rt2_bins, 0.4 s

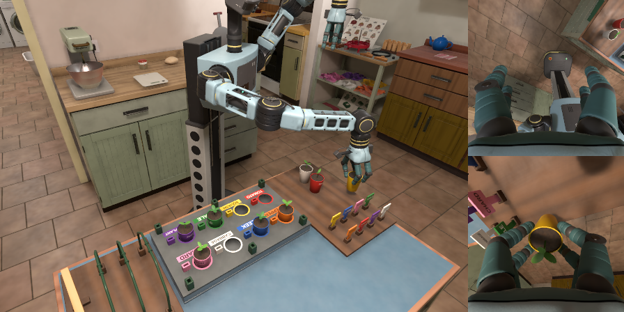R 649 -174 93, 14 -2 -99, -64 76 -10, 32, tips 19 -24 131, 19 24 131, -19 23 131, -19 -23 131. L 416 187 464, 0 0 -100, 0 -100 0, 112, tips 19 66 131, 19 -66 131, -19 -66 131, -19 66 131. Base. Camera 630 -1118 753, -38 73 -57, 89 46 1

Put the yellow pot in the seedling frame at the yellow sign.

0 83 87 161 128 128 128 217 127 130 127 128 124 126 128 125 127 128 131 127 128 128 128 128 128 128 0 128 128 128 128 128 128 128 128 128 128 128 128 128 128 128
